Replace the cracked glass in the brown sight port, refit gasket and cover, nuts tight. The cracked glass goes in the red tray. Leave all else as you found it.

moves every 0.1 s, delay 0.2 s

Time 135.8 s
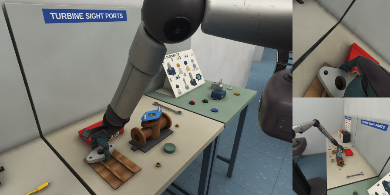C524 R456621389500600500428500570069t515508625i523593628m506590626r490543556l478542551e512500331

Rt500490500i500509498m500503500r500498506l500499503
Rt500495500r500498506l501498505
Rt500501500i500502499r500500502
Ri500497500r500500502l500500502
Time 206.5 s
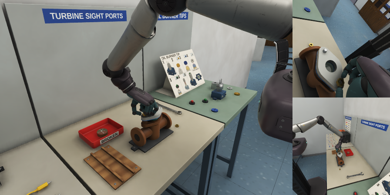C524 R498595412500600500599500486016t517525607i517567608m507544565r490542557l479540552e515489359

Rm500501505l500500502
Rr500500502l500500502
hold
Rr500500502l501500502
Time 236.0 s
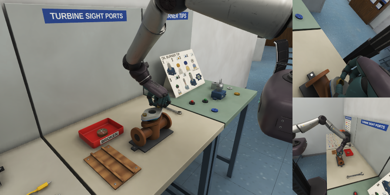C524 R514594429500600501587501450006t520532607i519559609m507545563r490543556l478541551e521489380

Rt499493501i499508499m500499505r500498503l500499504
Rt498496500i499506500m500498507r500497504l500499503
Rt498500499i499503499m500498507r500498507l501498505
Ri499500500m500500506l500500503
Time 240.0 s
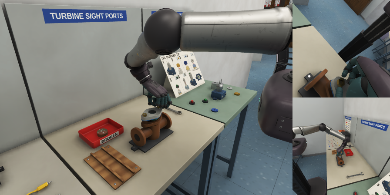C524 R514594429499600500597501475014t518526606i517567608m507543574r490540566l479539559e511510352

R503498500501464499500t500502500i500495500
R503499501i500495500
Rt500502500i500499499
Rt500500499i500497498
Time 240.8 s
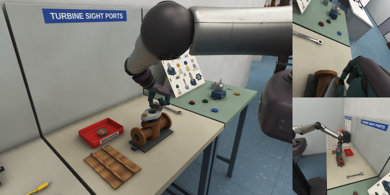C524 R514594429500600500592500538005t518532606i518560608m507543573r490540565l478539558e511508338

R499501500499568500500m500500497r500500497l501500498
R500501500499571500500m500500497r500500497l500500498
R500501500499572500500m500500497r500500497l500500498
R500500501499572501500
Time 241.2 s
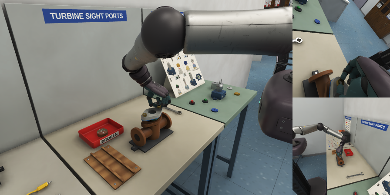C524 R514594429499600501599501484004t517532606i518560608m507543569r490540561l479540555e511509352

R500500501499572501500m500500497r500501497l500501498
R500500501499572501500
R500500501499572500500e512485528
R501500502499572500500t501510495m500501498r499501499l500501499
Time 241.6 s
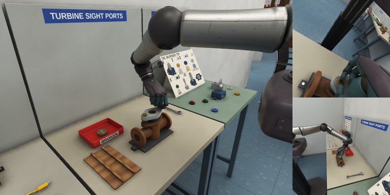C524 R513594429500600501552501415004t518532606i518560608m507543566r490540558l479540553e516507373

R501501502500572501500
R501500501500573501500
R502500501500573501500m500501500r500502499e501472493
R502500501500572500500
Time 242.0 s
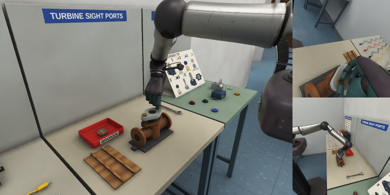C524 R513594430500600500469500405005t518532606i518560608m507544563r490542557l478542551e519501380

R502501501500572500500
R502501501500571500500e495473470
R502501501500571501500
R502501500500571500500e494476456
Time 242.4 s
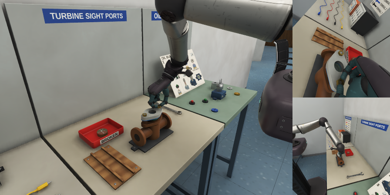C524 R513594431500600500407500463005t518532606i518560608m507545563r490543556l478542551e519490376

R502500500500572500500
R502500499500572500500e497478449
R503500499500572500500
R502501499500572500500
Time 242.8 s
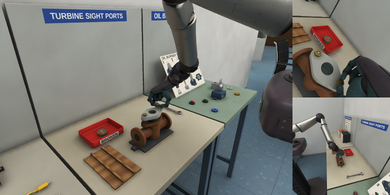C524 R514594431500600500417500556005t518532607i518559608m507545563r490543556l478542551e518479359

R502501499500572500500
R502501499500572500500
R501501498500571500500e501499500
R501501498500571500500
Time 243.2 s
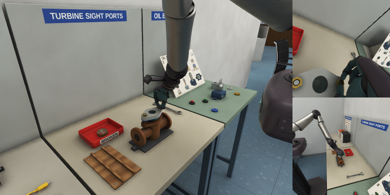C524 R515594430499600500479500598005t517532607i518559608m507545563r490543556l478542551e519474350

R500501498499571500500
R500501498499572500500t501506497i501494497
R500501498499572500500t501500500i500499500
R500501499499559500500t500498500i500502500
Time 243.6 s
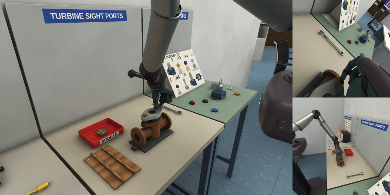C524 R515594430499600501561500579005t517532607i518559608m507545563r490543556l478542551e518475352

R500500499498535500500t500495500i499504500
Rt500492500i499508499m500499503r500499502l500499501
R501499499499503500500m500499506r500500504l500500503
Rt500499500m500500506r500499504l500499503
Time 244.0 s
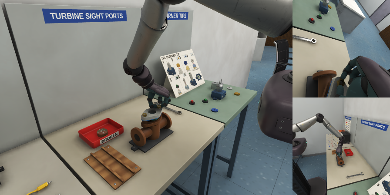C524 R514595429500600500598500518010t517528607i518563609m507545563r490543556l478542551e517483363

Rt500502500i500501500m500500506r500497504l501498506
R502500502500487500500i500499500m499500505r500497504
R502500502500464500500r500498504l500500503
R502499502500443500500m500500502r500500502l500500502
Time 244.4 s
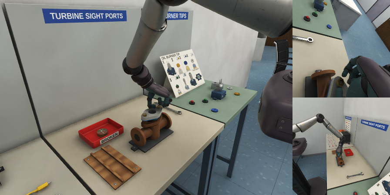C524 R514595429500600500599500517016t517525607i517568608m507544570r490541561l478540555e517483363

R502498501501432500500r500500502e505473467
R502498501501429500500
R501499501500428500500r500501502
R501500501500428500500
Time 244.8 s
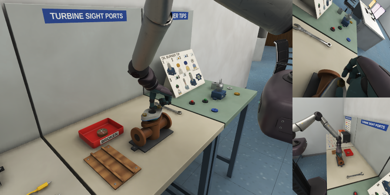C524 R515595430500600500568500574014t517527606i517567608m506544574r490540565l478539559e518475352

R500500501500428500500
R501499500500429500500e495512504
R500499500500429500500
R501499500500428501500e494524530
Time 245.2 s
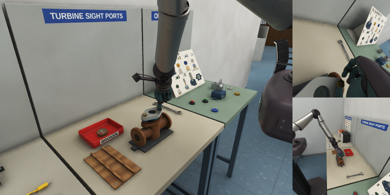C524 R514595431500600500498500600014t517527606i517567608m506544574r490540566l478539559e519473350

R500499500500428501500
R501500500500428501500e501526548
R501500499499428501500
R501500499499428501500e505529546
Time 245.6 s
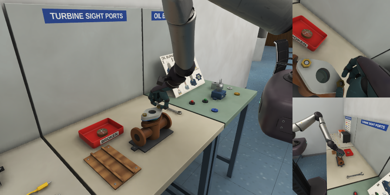C524 R514595431501600501423500564014t517526606i517567608m506544574r490541566l478539559e517480358

R501499499499429500500
R501499499499429500500
R502499499499428500500e504531526
R502499499499428500500
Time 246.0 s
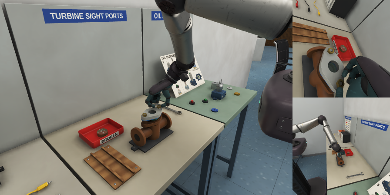C524 R513595430500600501402500483014t517526606i517567608m506544574r490541566l478539559e518489373

R502499499499428500500
R501500498499429500500
R502500498500430500500
R502500498500430500500e491528484
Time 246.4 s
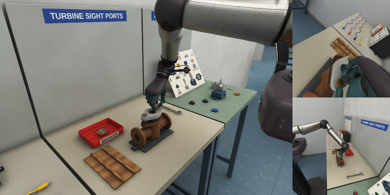C524 R513595430500600501450501413014t517526606i517567608m506544574r490541566l478539559e519499380

R502499498500429500500
R502499498500429499500
R502500498500429499500
R502500499500429500500
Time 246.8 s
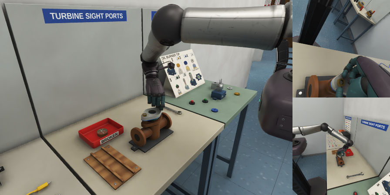C524 R513595430499600501533501406014t517526606i517567608m506544574r490541566l478539559e517508376

R503499500500429500500
R503499500500429500500t501505500i501495500
R503499501501429500500
R503499501501442500500i500495500
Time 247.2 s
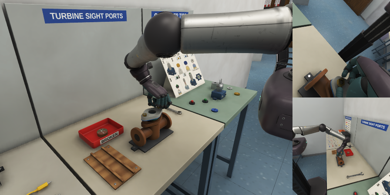C524 R514595429499600500593501464014t517526606i517567608m506544574r490541566l478539559e512511358

R503498501501465499500t500502500i500495500
Ri501495500
R502500501501497500500t500499500i500499500
Rt500502498i501496497m500500499r500500499l501500499
